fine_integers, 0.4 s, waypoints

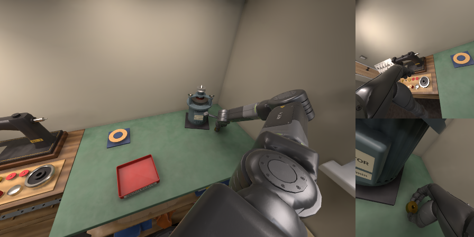R 306 -702 15, -1 0 -100, 37 -93 0, 25, tips 15 26 124, 24 66 125, 6 64 126, -10 43 56, -22 42 51. L 530 146 419, 0 0 -100, -100 0 0, 96, tips 15 12 123, 21 -106 124, 4 -106 125, -13 -107 122, -28 -104 102. Base. Head -44 40. Camera 57 -61 649, 54 -53 -65, -69 -72 1
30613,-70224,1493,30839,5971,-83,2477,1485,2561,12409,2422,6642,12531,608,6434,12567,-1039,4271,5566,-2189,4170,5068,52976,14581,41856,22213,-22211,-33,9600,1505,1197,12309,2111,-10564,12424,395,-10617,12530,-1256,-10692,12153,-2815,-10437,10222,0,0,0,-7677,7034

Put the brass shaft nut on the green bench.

30611,-70231,1456,30844,5975,-88,2678,1487,2399,12428,2417,6802,12534,608,6591,12570,-1015,4263,5561,-2147,4167,5063,52994,14557,41852,22208,-22207,-38,9600,1504,1196,12309,2112,-10564,12424,395,-10617,12530,-1256,-10691,12154,-2815,-10437,10222,4,8,3,-7671,7029
